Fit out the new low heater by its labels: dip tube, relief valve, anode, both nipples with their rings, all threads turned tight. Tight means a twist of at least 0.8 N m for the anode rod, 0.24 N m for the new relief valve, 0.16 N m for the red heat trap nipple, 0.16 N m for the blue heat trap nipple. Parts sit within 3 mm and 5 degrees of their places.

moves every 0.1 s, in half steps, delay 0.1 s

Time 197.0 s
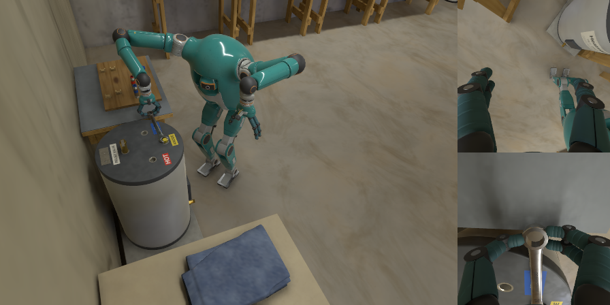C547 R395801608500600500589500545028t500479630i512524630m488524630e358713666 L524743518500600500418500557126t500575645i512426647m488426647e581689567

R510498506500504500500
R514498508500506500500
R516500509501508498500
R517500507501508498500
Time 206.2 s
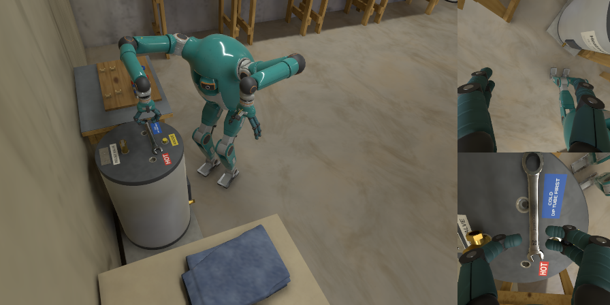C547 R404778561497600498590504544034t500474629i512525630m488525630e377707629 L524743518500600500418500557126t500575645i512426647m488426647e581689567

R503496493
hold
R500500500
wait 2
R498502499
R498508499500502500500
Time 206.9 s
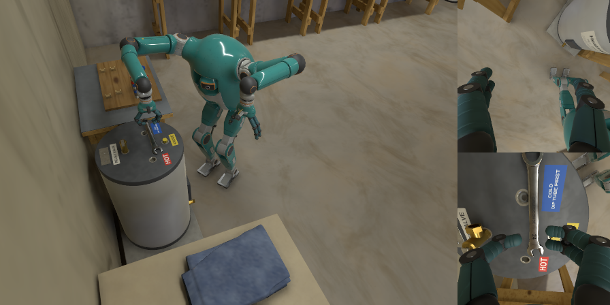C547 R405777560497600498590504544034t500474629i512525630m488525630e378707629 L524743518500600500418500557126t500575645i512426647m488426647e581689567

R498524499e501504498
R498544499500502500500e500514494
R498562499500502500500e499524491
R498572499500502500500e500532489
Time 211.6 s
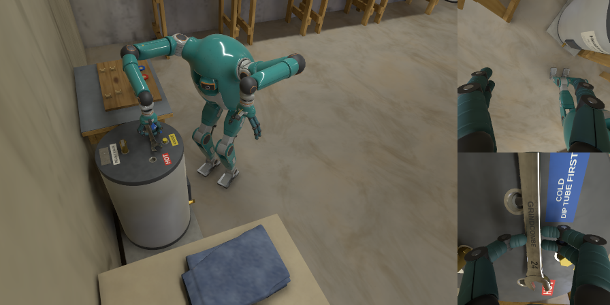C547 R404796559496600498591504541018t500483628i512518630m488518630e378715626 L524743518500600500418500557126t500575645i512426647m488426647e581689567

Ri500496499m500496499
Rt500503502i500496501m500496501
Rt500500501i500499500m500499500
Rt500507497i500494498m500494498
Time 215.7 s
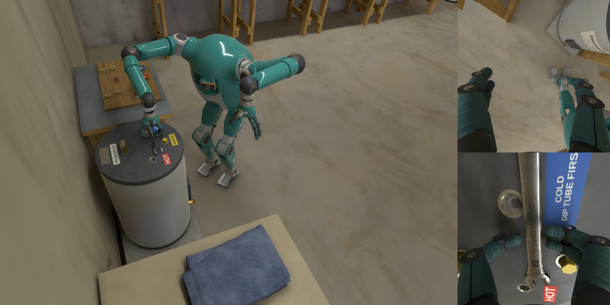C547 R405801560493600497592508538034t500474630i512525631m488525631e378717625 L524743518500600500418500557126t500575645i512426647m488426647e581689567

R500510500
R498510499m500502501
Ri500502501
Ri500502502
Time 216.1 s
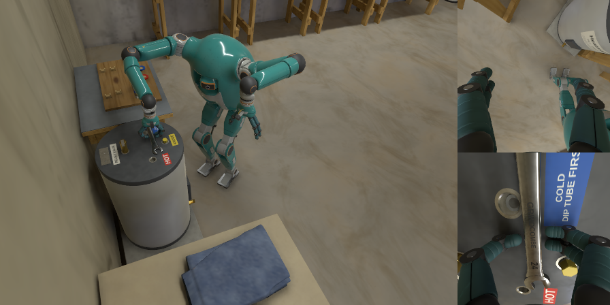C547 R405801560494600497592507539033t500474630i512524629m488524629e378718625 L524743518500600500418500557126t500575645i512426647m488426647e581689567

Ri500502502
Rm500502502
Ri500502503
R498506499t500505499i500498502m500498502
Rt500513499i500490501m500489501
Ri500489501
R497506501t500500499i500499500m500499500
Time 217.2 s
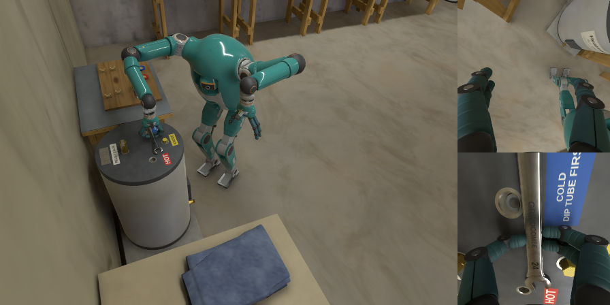C547 R405802560493600497592508538019t500483627i512518628m488518629e378718625 L524743518500600500418500557126t500575645i512426647m488426647e581689567

Rt500515492i500486494m500486494
hold
Rt500515492
Rm500486494
hold
R499502502
R499500502
R497498501
R498496499
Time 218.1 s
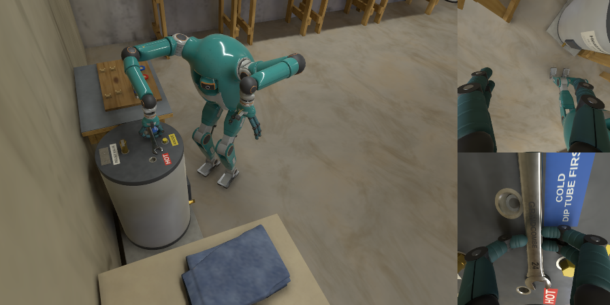C547 R405801560493600497592508538018t500482628i512518629m488518629e378717625 L524743518500600500418500557126t500575645i512426647m488426647e581689567

R500496500
R500494500
R500492500
R500490500
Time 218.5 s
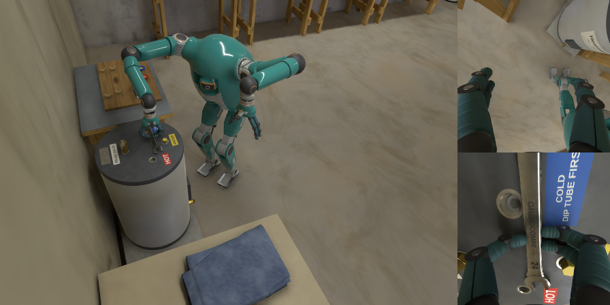C547 R405800560493600497592508538018t500482629i512516628m488516629e378717625 L524743518500600500418500557126t500575645i512426647m488426647e581689567

R500488500t500518488i500490496m500489496
R500486500t500518487i500492497m500491497
R500486500i500493498m500493498
R500488500t500516487i500494498m500493498
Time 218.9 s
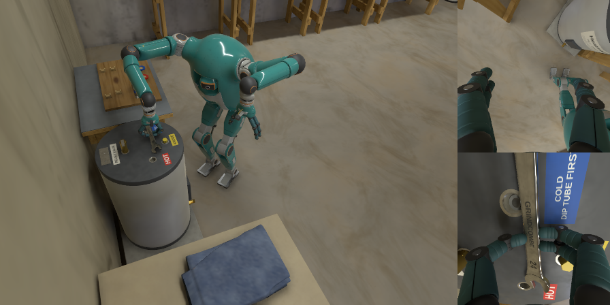C547 R405798560493600497592508538016t500481631i512514627m488514627e378716625 L524743518500600500418500557126t500575645i512426647m488426647e581689567

R501490498t500515488i500495499m500494499
R501492498t500514488
Rt500514489i500495499m500495499
Rt500513489i500495499
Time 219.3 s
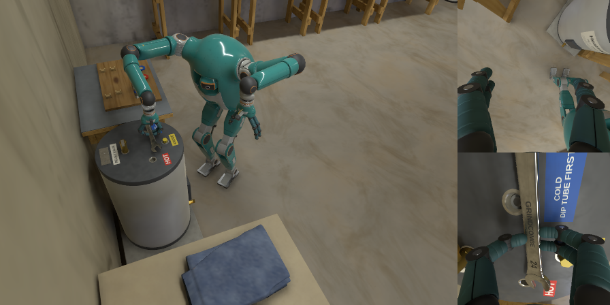C547 R405797560493600497592508538017t500482631i512515629m488515629e378715626 L524743518500600500418500557126t500575645i512426647m488426647e581689567

hold
Ri500495498
hold
hold
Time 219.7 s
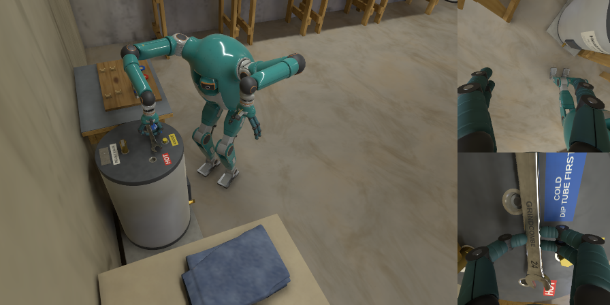C547 R405797560493600497592508538017t500482631i512516629m488516629e378715626 L524743518500600500418500557126t500575645i512426647m488426647e581689567

R499494502
R499486502
R500468500
R503452499e502470507
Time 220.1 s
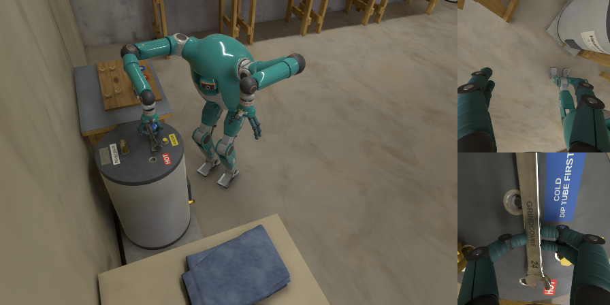C547 R405794560493600497592508538017t500482630i512516629m488516629e378714626 L524743518500600500418500557126t500575645i512426647m488426647e581689567

R502440501t500514489i500493497m500492497e503466508
R499432502e503466510
R497430503500498500500e500464515
R493434508
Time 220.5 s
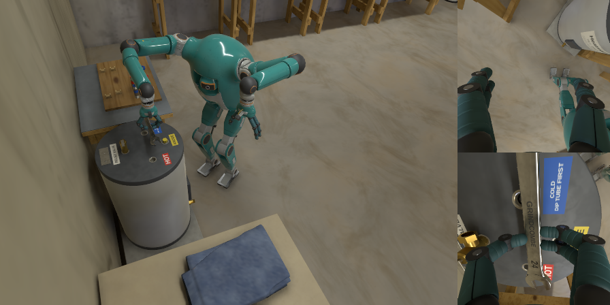C547 R404779560493600497592508539017t500482630i512516629m488516629e378706629 L524743518500600500418500557126t500575645i512426647m488426647e581689566

R477444521500496500500t500514488
R457458539
R437478555500498500500
R425490563500496500500e457494571
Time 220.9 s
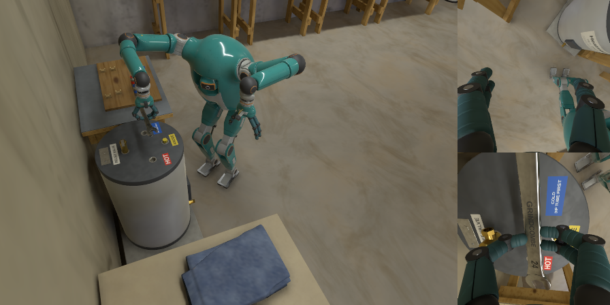C547 R398771566493600497591508541017t500482630i512516629m488517629e372702639 L524743518500600500418500557126t500575645i512426647m488426647e581689566

R422498566e458496578
R422498566500496500500e464496580
R424500567
R424498567502498501500
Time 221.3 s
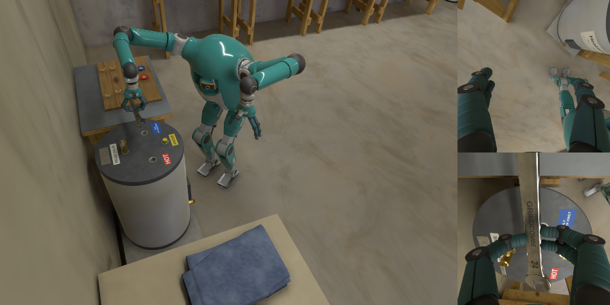C547 R381770581493600496590508543017t500482630i512516629m488517629e364702657 L524743518500600500418500557126t500575645i512426647m488426647e581689566

R422498566502498501500
R422498566500496500500
R421498568500496500500e488506575
R424498567e493502571
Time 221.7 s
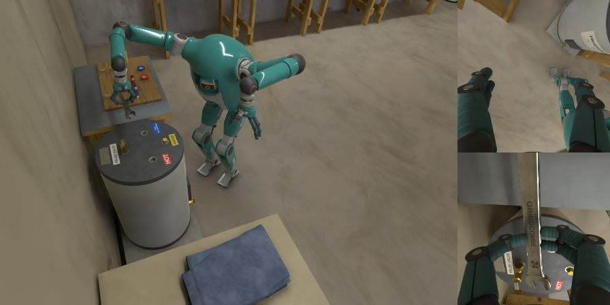C547 R363770595493600496589508545017t500482630i512516629m488517629e360704674 L524743518500600500418500557126t500575645i512426647m488426647e581689566

R425498565500498500500e496508565
R422500566e499508562
R421498568
R425496565
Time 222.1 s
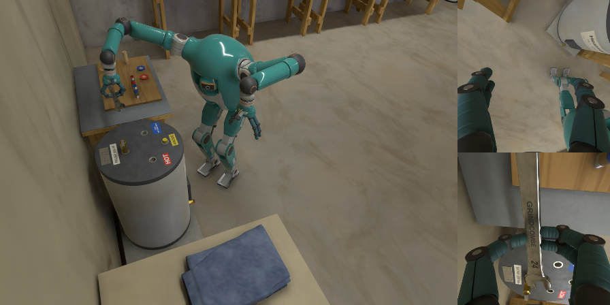C547 R346770610494600496588507547017t500482630i512516629m488517629e359706688 L524743518500600500418500557126t500575645i512426647m488426647e581689566

R431498561
R441500552
R461498534
R481498516
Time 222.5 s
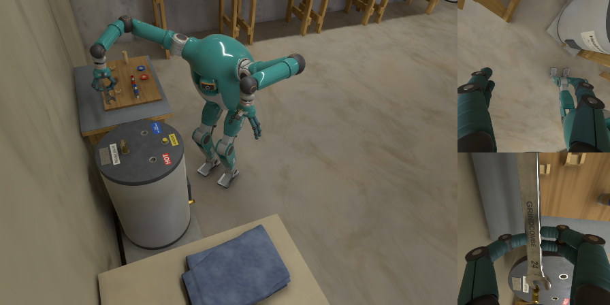C547 R331770623494600496588507547017t500482630i512516629m488517629e360708696 L524743518500600500418500557126t500575645i512426647m488426647e581689566

R491498505i500494498m500493498
R499498502
hold
hold
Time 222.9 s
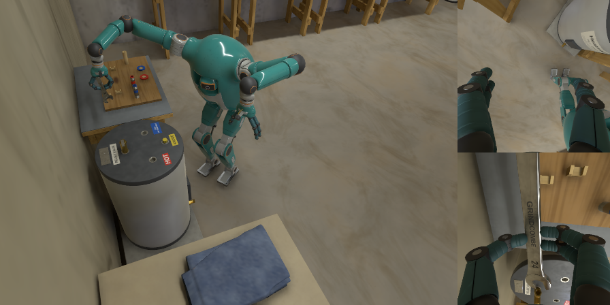C547 R330770624493600496588508547018t500482630i512517630m488517630e360708696 L524743518500600500418500557126t500575645i512426647m488426647e581689566

hold
B498497500
B495492500
R499498502 B491487500
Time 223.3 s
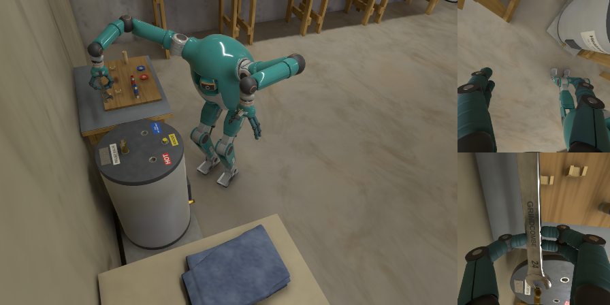C547 R330770624493600497588508547018t500482630i512517630m488517630e359708698 L524744518500600500418500557126t500575645i512426647m488426647e580689568

B488482500
B485477500
B482472500
B479469501
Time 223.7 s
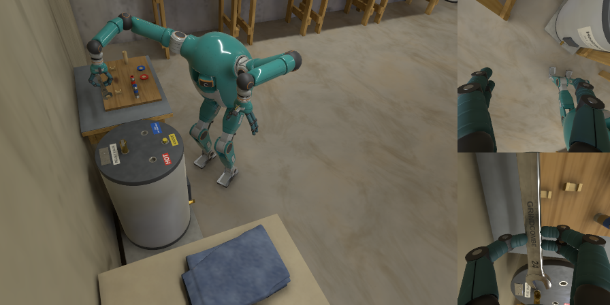C547 R325770636493600496588508547018t500482630i512517630m488517630e355708709 L519743530500600500418500557126t500575645i512426647m488426647e576689579

B478467501
B477465500
B477465500
B476465500
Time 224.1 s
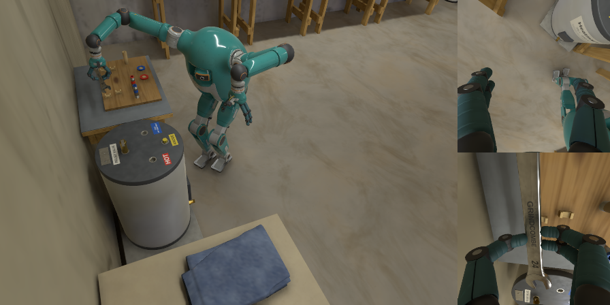C547 R319770651493600496588508547018t500482630i512517630m488517630e348708725 L513743545500600500418500557126t500575645i512426647m488426647e569689596

B477466501
B478468501
B480470500
B482473500
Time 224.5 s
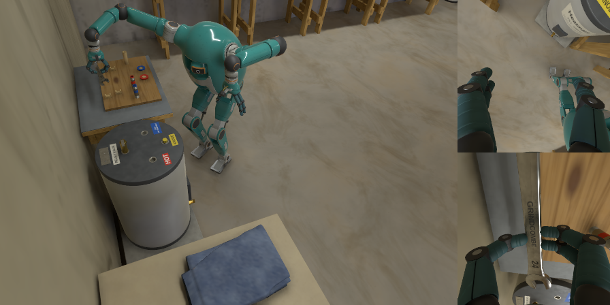C547 R312770669493600496588508547018t500482630i512517630m488517630e342708742 L506743564500600500418500557126t500575645i512426647m488426647e563689613

B485477500
B488482500
B491487500
B495492500
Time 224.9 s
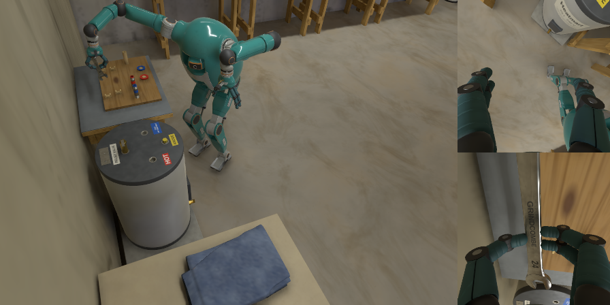C547 R308770679493600496588508547018t500482630i512517630m488517630e338708751 L502743573500600500418500557126t500575645i512426647m488426647e559689622

hold
hold
hold
hold
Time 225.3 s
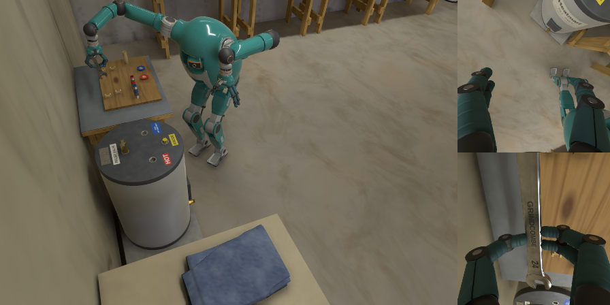C547 R308770679493600496588508547018t500482630i512517630m488517630e337708752 L502743573500600500418500557126t500575645i512426647m488426647e558689623

hold
hold
hold
hold
R494498498
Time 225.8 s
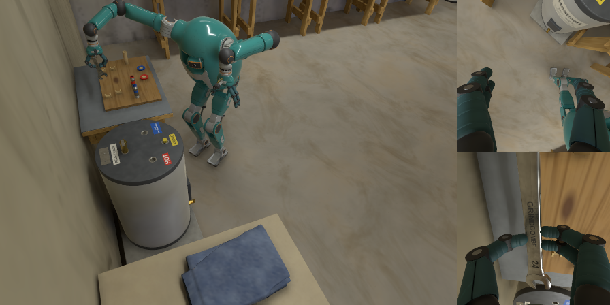C547 R308770679493600496588508547018t500482630i512517630m488517630e337708752 L502743574500600500418500557126t500575645i512426647m488426647e558689623

R483496493
R458496486
R434498476
R417504469
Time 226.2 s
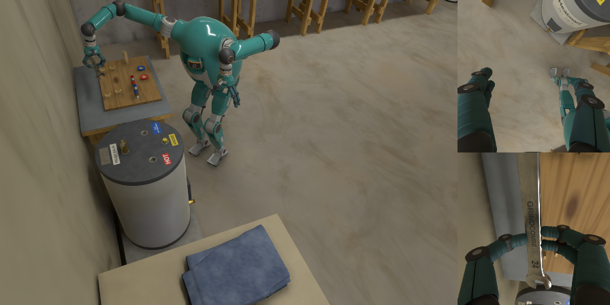C547 R299770676494600496588507547018t500482630i512517630m488517630e336708745 L502743574500600500418500557126t500575645i512426647m488426647e558689623

R412510467
R421526471t500514487i500493498
R440542478
R466554489
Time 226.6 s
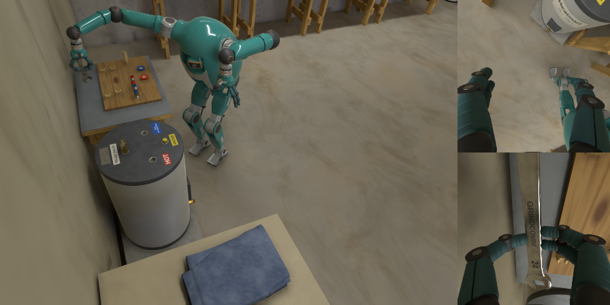C547 R284774670494600496588507547018t500482630i512517630m488518630e335714729 L502743574500600500418500557126t500575645i512426647m488426647e558689623

R484562496e498524484
R496566499e496520494
R496568499t500513489i500491497m500490496e497524492
R496570499e499526491
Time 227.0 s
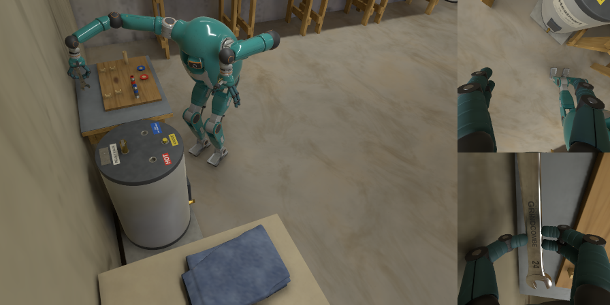C547 R281790669493600496588508547018t500483629i512518631m488518631e334719727 L502743574500600500418500557126t500575645i512426647m488426647e558689623

R496564500
R496552500501500498500
R497542501
R497528501
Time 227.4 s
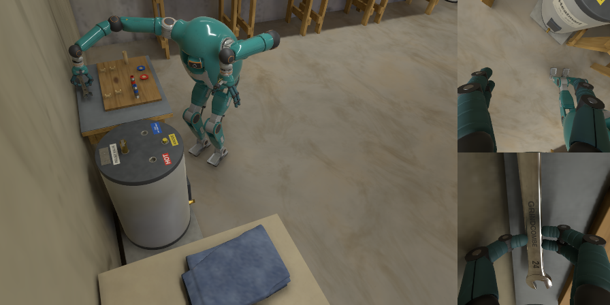C547 R281802669492600495588509547018t500483629i512518631m488518631e333724726 L502743574500600500418500557126t500575645i512426647m488426647e558689623

R498520499
R496510499
R496508499t500510493i500493497m500492497
Rt500504497i500497499m500497499
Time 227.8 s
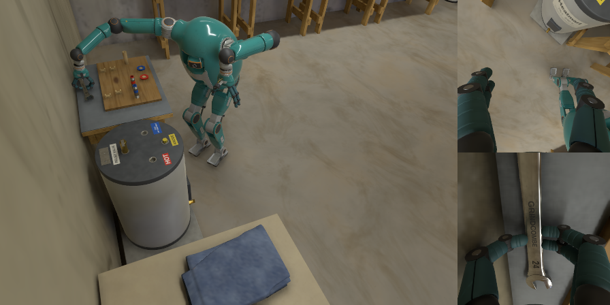C547 R281805669492600495588510547018t500483629i512518631m488518631e333725726 L503743574500600500418500557126t500575645i512426647m488426647e558689623

Rt500499500i500501500m500501500
Rt500498499i500502500m500502500
Rt500497499i500504500m500504500
Rt500495500i500505500m500505500
